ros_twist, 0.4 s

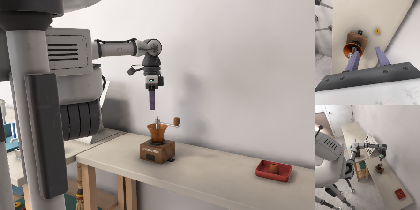R 693 238 193, 0 0 -100, 69 73 0, 48. Base. Camera -24 -544 425, 67 71 -21, 72 -69 -1

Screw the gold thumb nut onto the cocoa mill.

twist: {linear: {x: 0.044, y: 0.088, z: -0.083}, angular: {x: 0.00, y: 0.01, z: 1.33}}
gripper: {position: 0.048}
cmd_vel: {linear: {x: 0.000, y: 0.000}, angular: {z: 0.000}}
